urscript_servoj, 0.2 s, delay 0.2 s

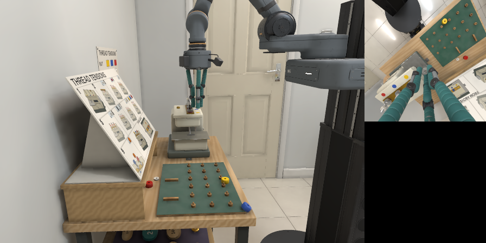R joints 18 -16 28 132 -5 23 -13, 487 -59 235, 1 1 -100, -6 100 1, 17. Torso joints 862. Base. Camera 561 832 413, -2 -96 -26, -100 2 -2
servoj([0.3159, -0.2707, 0.4814, 2.3118, -0.0821, 0.3966, -0.2197])
rq_move(220)
set_torso([0.862])
set_base([0.000, 0.000, 0.0000])

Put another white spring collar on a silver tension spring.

servoj([0.4904, -0.2144, 0.4881, 2.1156, -0.1582, 0.6190, -0.5399])
rq_move(236)
